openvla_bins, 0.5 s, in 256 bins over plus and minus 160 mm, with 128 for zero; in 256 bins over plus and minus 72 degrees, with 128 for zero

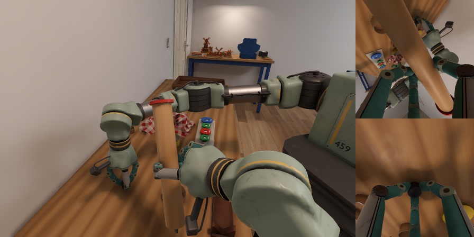R -173 212 627, -3 89 46, -41 -43 81, 20, tips 0 -18 145, 15 9 145, -16 9 145. L 0 99 430, -45 6 89, -88 10 -46, 26, tips 0 47 146, 5 -6 143, -5 -6 143. Base. Camera 513, 3 -89 -46

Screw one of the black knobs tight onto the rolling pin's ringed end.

148 48 102 116 110 117 9 128 128 128 128 128 128 128 128 128 128 128 128 128 128 128 40 128 128 128 128 128 128 128 128 128 128 128 128
